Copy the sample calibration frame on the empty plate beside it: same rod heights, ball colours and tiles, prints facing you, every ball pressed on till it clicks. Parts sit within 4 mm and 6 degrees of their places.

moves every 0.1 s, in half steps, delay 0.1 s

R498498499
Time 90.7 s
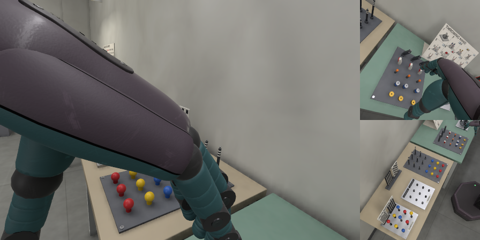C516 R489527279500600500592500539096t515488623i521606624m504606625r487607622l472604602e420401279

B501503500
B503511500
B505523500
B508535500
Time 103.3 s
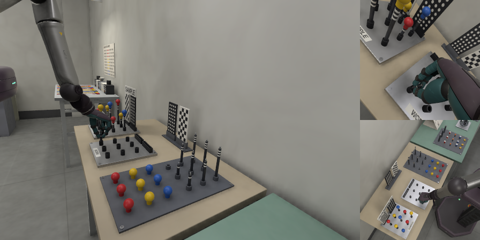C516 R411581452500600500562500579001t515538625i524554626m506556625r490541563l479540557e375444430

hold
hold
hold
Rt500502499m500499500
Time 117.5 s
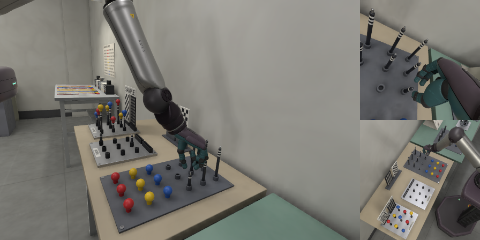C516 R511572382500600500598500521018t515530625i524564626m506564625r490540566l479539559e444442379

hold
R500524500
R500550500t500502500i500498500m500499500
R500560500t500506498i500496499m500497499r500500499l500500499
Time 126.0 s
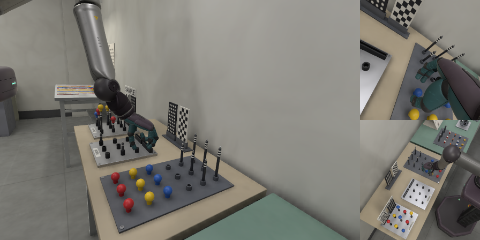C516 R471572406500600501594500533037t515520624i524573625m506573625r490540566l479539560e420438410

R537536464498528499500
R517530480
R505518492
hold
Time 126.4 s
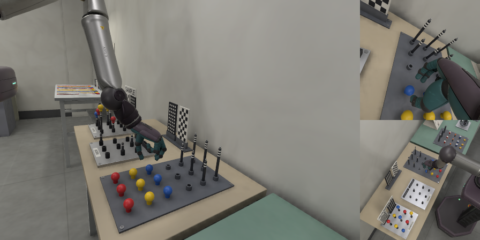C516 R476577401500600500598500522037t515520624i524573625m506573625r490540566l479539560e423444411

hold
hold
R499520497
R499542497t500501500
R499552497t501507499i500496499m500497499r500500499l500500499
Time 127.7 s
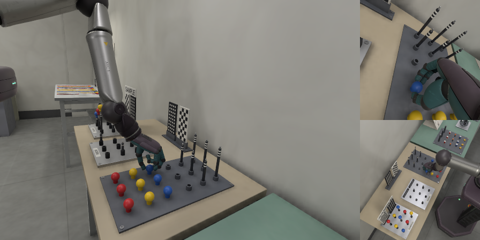C516 R476587401500600500598500522024t515527624i524567625m506567625r490540566l478539560e425454414

Rt500498500i500498500m500501500
Rt501508498i499496499m500496499r500500499l501500499
Rt502518494i499492497m499492496r500500497l501500497
Rt503526491i498489496m499488495
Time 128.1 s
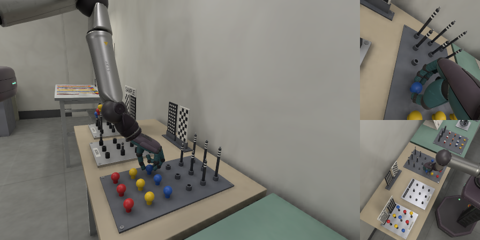C516 R476587401500600500598500522022t515528624i524565625m506565625r490540566l479539560e425454414

Rr500500497
Rt502524492i498488496m500489496r500500497l501500497
hold
Rr500500497
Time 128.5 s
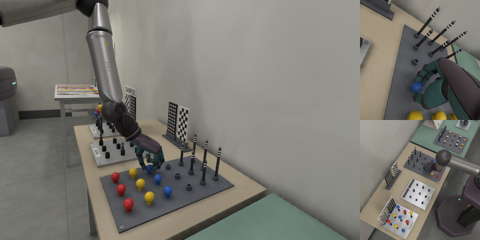C516 R476587401500600500598500522019t515530624i523565625m506564625r490540562l479539556e425454414

Rr500500497l500500498
hold
R499496497r500501497l500500498
R498480499
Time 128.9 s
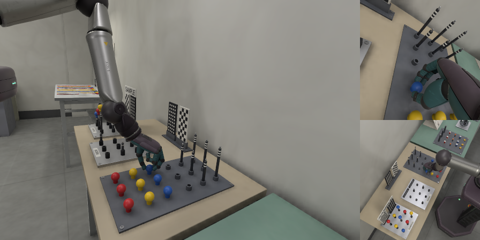C516 R476587401500600500598500522019t515530624i523565625m506565625r490540559l479539554e425454414

R493462503
R474444519r499501499l500501499
R449438536
R425440554500490500500e416444527
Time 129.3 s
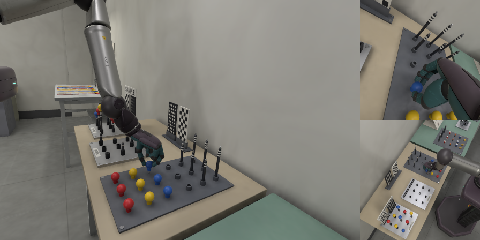C516 R474580403500600500598500522019t515530624i523565625m506565625r490541557l479540552e420446414

R410448566500480500500t501523491r500501499l500501499e410448526
R404454572500470500500e413452521
R401460574502468501500e415456515
R399464573502466501500
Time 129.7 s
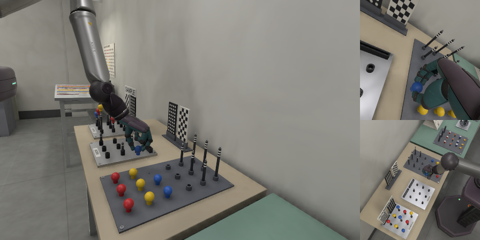C516 R459571415500600500594500533019t515530624i523565625m506565625r490542556l478541551e404437419

R398468575502466501500
R398470575500466500500
R397470577500466500500
R397474577500466500500
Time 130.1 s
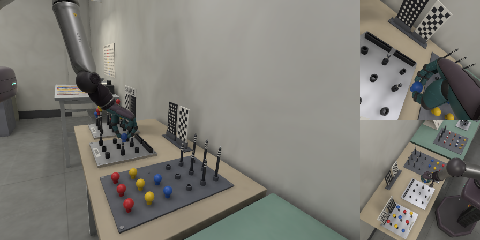C516 R442566428500600500586500551019t515530624i523565625m506565625r490542556l478541551e390431420

R397476577500466500500
R397482577500468500500
R398488575499466502500
R409496568502466501500
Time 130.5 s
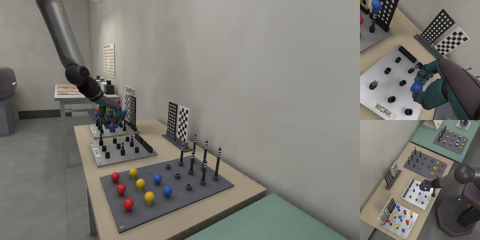C516 R425562442501600500574500567019t515530624i523565625m506565625r490542556l478541551e376427419

R424504556502468501500e462504504
R450514534502478501500
R472518518
R489514507
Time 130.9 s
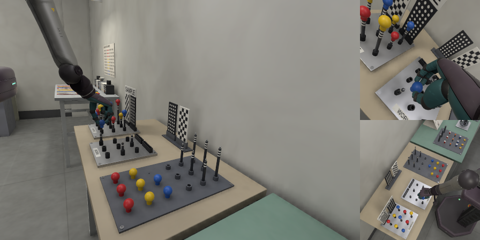C516 R413563451500600500562500579019t515530624i523565625m506565625r490542556l478541551e371429420

hold
hold
hold
R500514496
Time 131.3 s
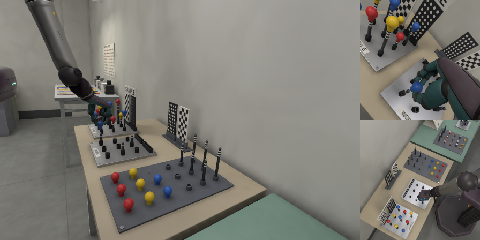C516 R412565452500600500561500579019t515530624i523565625m506565625r490542556l478541551e371430421

R500526496
R500534496
R501526498
R501516498
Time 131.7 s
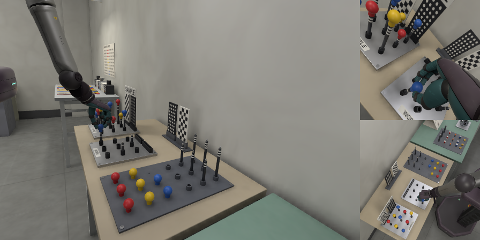C516 R412570452500600500561500579019t515530624i523565625m506565625r490542556l478541551e372434424

R499506497
hold
hold
R499506497
R499514497
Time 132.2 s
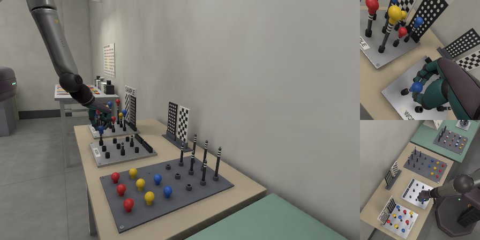C516 R412571452500600500561500579019t515530624i523565625m506565625r490542556l478541551e372435425

R499520497
R498520496
R498520496
Rt503524492r500501499l500501500
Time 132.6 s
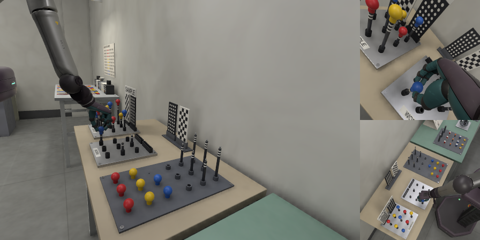C516 R412572452500600501561499579019t514530623i523564625m506564624r490542556l478541551e372437426

hold
hold
R499506494t501512497i499494499m500494498
R499498494t499500500i500499500m500499500r500499500l500499500
R499498494t500498500i500502500m500502500
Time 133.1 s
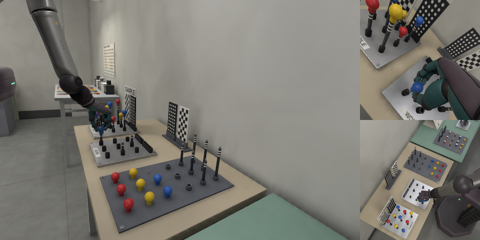C516 R412572452500600501561499579020t514529623i523564625m506565624r490543556l478542551e372436426

R500498496t500496500i500504500m500504500
Rt500494500i500507500m500507500r500499502l501500501
R499494497t501493500i500508500m500507500r500499503l501498503
R500478496t501496500i500505500r500499507l501498505
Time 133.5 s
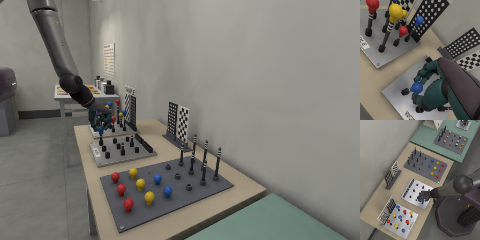C516 R412572452500600500561500579031t514524624i523570625m506570625r490541557l478541551e372436425

R506460490t501498501m500502501l500499503
R527452465l500500502
R553458439500502500500r500500502l500500502
R575476412500512500500r500500502e563476479
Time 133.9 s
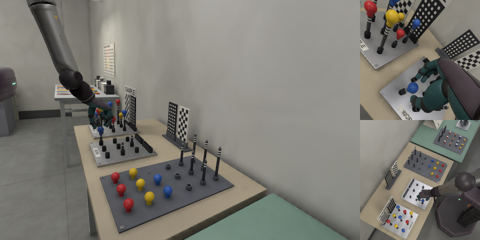C516 R414566449500600500561500579038t515520624i523573625m506573625r490541563l478539555e376429421

R587490401500526500500r500500502
R591500394500534500500r500500502l501500502
R592506393500538500500
R593512391500540500500
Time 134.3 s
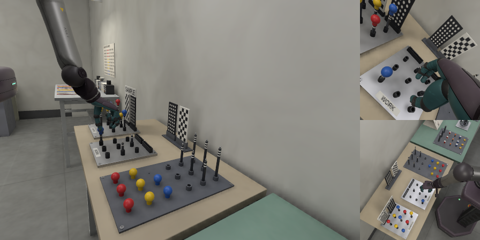C516 R429564433500600500572500569037t515520625i523573625m506573625r490540565l479539558e388429418

R592516393500540500500l500500501
R592520393498540499500l500500501e580532494
R591522394500538500500e581536492
R591528394498538499500e583542489
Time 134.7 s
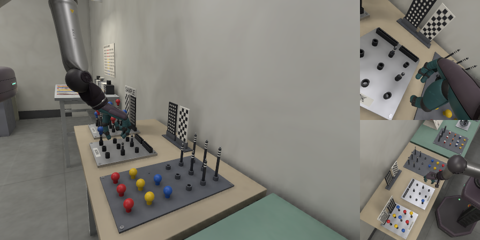C516 R445567414500600500586500551037t515520625i523573625m506573625r490540566l479539559e403433417

R587532397500538500500e585544483
R576536411501540498500e573546485
R562538425501538498500e556548493
R540536452498526499500
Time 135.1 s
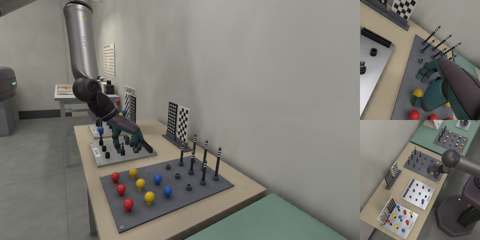C516 R459573398500600501596500530037t515520625i523573625m506573625r490540566l479539559e416441414

R522530473498514499500
R506518490
R500508496
hold
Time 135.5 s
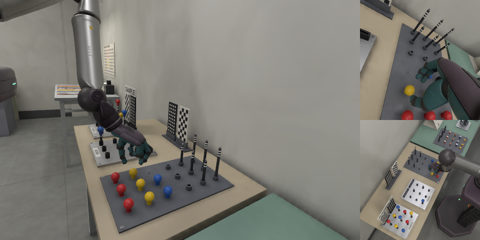C516 R463578393500600500598500521037t515520625i523573625m506573625r490540566l479539559e419446415

hold
R499522497
R498542499t500501500
R498554499t500508499i500498500m500496499
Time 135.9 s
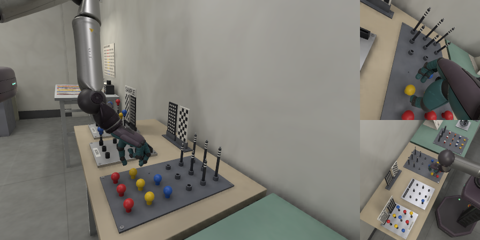C516 R463581393500600500598500521037t515521625i523573625m506573625r490540566l479539559e420449416

R498544499t500502500m500498500
R499528497t501510498i500496500m500495499r500500499l500500499
Rt500498500i500499500m501500500r500500501l501500500
Rm500501500l500500501
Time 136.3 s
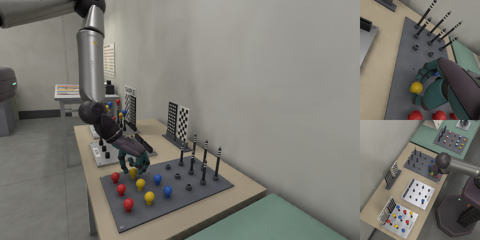C516 R463587393500600500598500521026t516528624i523570625m506569625r490540565l479539559e422455417

Rt499501501i500496501m500496501r500500501l500500501
Ri500496500m500496500
Rt500504500i500495500m500495500
Rt500505500i500494500m500494500
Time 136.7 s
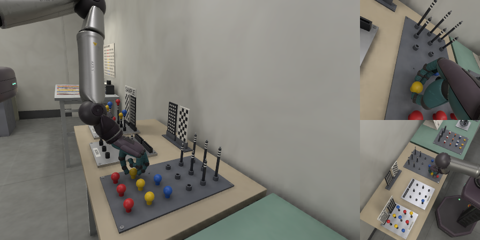C516 R463587393500600500598500521024t515527625i523567625m506567625r490540566l479539560e422456417

Rt500500499m500499500
Rt501506499i500498499m500498499r500500499
Rt502516496i499495498m500495497r500500497l500500498
Rt503526491i498491496m499490495l501500497
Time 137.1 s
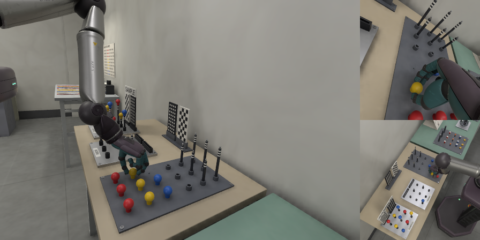C516 R463587393500600500598500521022t515528624i524565625m506565625r490540565l478539560e422456417

Rt503526491i498489496m499489495r500500497
Ri498487496m499487495r500500497l501501497
Rt502524491m500487495r500500497
Rr500500497l501500498
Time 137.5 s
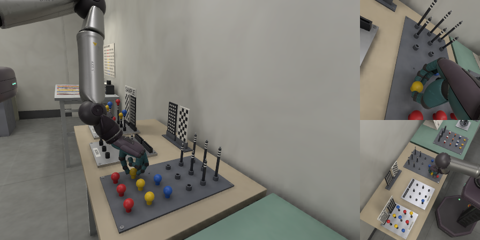C516 R463587393500600500598500521020t515530624i523565625m505565625r490540562l479540556e422456417

Rr500500497l500500498
hold
R498496499i498486496r500501497l500500498
R498478499
R497458505t501524491l500501498
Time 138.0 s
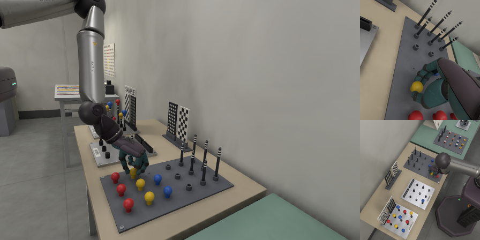C516 R463586393500600500598500521020t515530624i523565625m506565625r491541558l479540553e422455417

R491438530
R483430560500496500500r499501499
R474432593500484500500e423424510
R468438610500470500500r499501499l500501499e426432505
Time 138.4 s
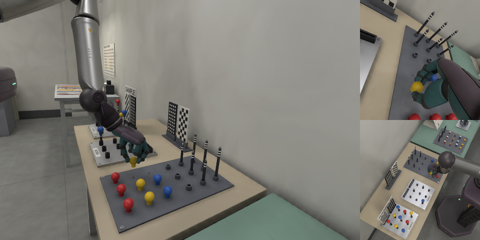C516 R461575402500600500597500523020t515530624i523565625m506565625r490542557l478541552e413443417

R464446620500458500500e435440499
R464450624502454501500e446448492
R463456626502452501500e457454489
R464460627502454501500
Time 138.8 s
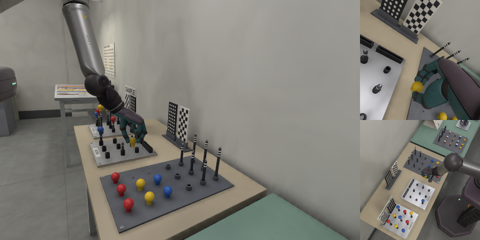C516 R455567423500600500588500547020t515530624i523565625m506565625r490542556l478542551e402433417

R463468628500454500500
R464474627500454500500
R466486616500452500500
R472498596502454501500
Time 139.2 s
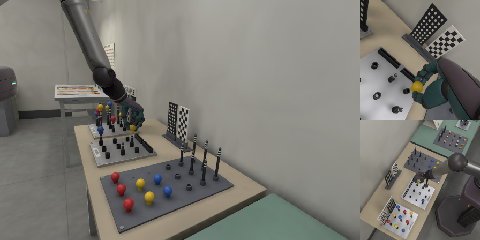C516 R449562445500600499572500570020t515530624i523565625m506565625r490542556l478542551e400429415

R482510562502468501500
R491518530
R496516510
R497508501
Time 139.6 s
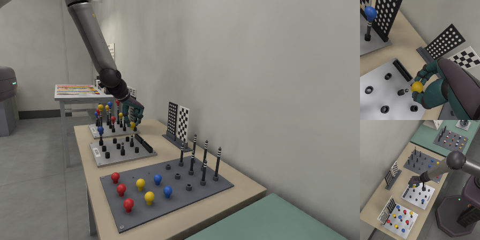C516 R447565454500600500561501579020t515530624i523565625m506565625r490542556l478542551e404431415

hold
hold
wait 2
R499512497
R498526496
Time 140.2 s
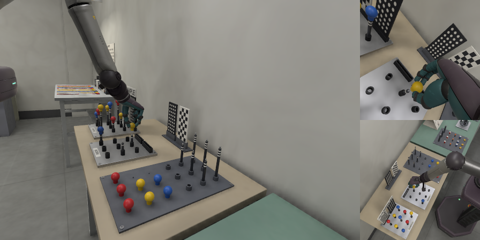C516 R447565454500600500561500579020t515530624i523565625m506565625r490542556l478542551e404432415

R498532496
R497528498
R498514499501500498500
R499506497
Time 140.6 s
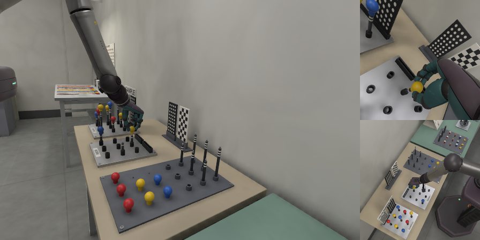C516 R447570454499600500561500579020t515530624i523565625m506565625r490542556l478542551e404436418

hold
hold
hold
R499506497
R498514499
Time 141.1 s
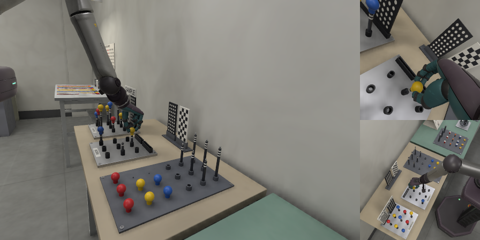C516 R447571454500600500561500579020t514530624i523565625m506565625r490542556l478542551e404437419

R498520499
R498520496
R499520494
R499518494
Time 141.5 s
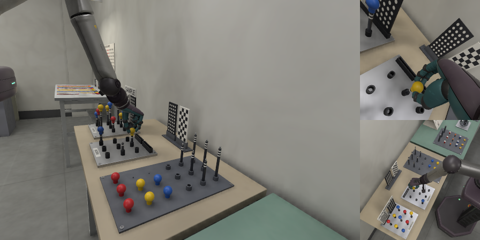C516 R447572454500600501561499579020t514530624i523564625m506565625r490542556l478542551e404438420

Rt503525491i499488496r500501500
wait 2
R497506493t502513496i499494498m500494498
R497498493t499500500i499500500m500500501r500499500
R497496493t500498500i499502500m500502500
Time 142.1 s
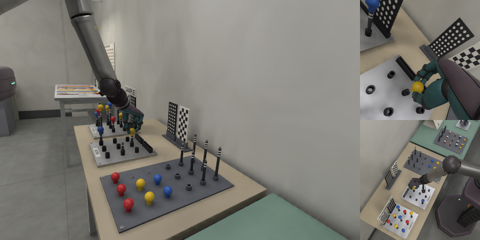C516 R447572454500600501561499579020t514529624i524564625m506565624r490543556l478542551e404438419

Rt500496500i499504500m500504500
R498498496t500493500i500508500m500508500r500499502l500499501
R498494496t501493500i500508500m500508500l501497503
R499476497t501496500i500505500m500504500r500499506l501498505
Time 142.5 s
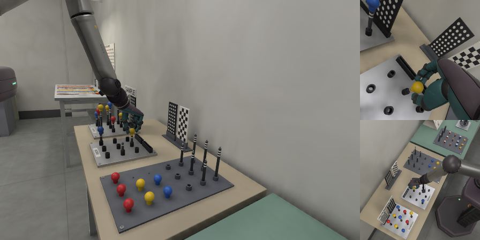C516 R447572454500600500561500579032t514523624i524570625m506571625r490541557l478541551e404438419

R498458492i500501500r500499504
R500442469e496448465
R502440437500502500500r500500502l500500502e500442455
R506454404500512500500r500500502e496450462
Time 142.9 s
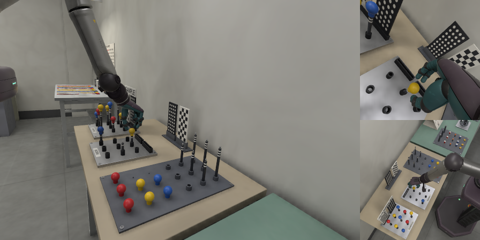C516 R447565452500600500561500579037t515521624i524573625m506573625r490540562l479539556e403430414

R507472384500526500500r500500502l500500502
R505494373500534500500r500500502
R505506368500538500500r500500502l500500502
R507516367500540500500r500500502
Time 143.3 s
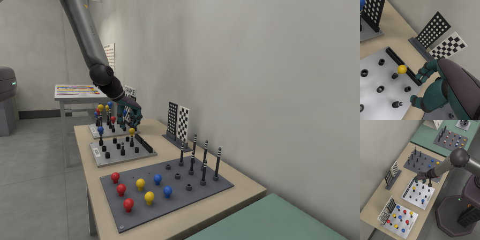C516 R448561433500600500572499569037t515521624i524573625m506573625r490540564l478539558e403426411

R508520368500540500500
R507528369500540500500l501500501e533534511
R507532369500538500500e542544512
R505538373500538500500
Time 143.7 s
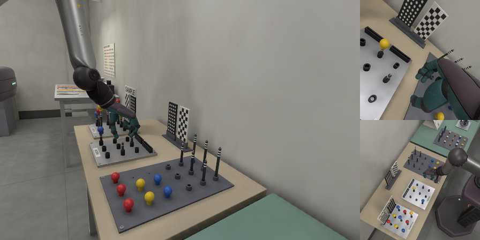C516 R449565410500600501586499551037t515521624i524573625m506573625r490540566l479539560e408431412

R506542378500538500500
R507546393500540500500
R505548413500538500500
R502542444500526500500
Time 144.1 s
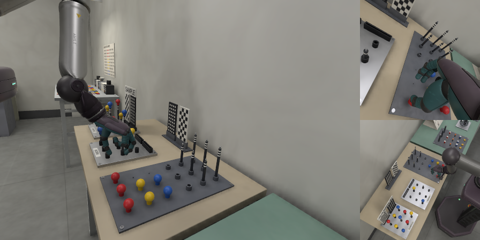C516 R451572390500600501596500529037t515521624i524573625m506573625r490540566l479539560e418442413

R499534471
R499520487
hold
hold
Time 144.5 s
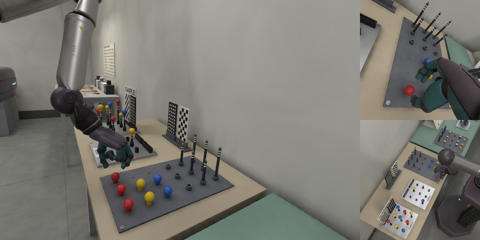C516 R451578385500600501598500521037t515521624i524573625m506573625r490540566l479539560e422448414

hold
R498522499
R498542499t500499500m500501500
R498552499t501506500i500497500m500498500l500500499e510560521
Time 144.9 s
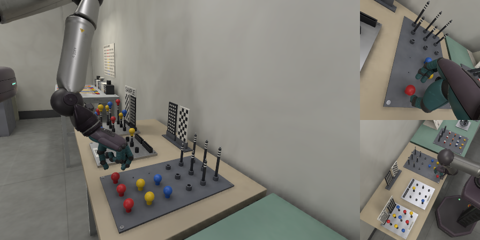C516 R451581385500600501598500522037t515521624i524573625m506573625r490540566l479539560e423451415

R499544497t500502500i500498500l500500499
R499526497500500500500t501509499i500496499m500496499r500500499
Rt500499500i500501500m500501500r500500501l500500501
R499502497t500507499i500496500m500497500r500500499l500500499
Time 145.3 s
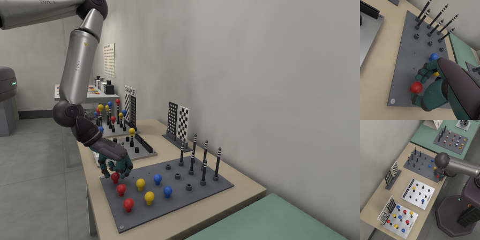C516 R451587385500600500598500521028t516527624i524570625m506570624r490540565l479539559e424458417

Rt499501501i500497501r500500501l500500501
Rm500496501
Rt500501501i500496500m501496501
Rt500498500i500494500m501496500
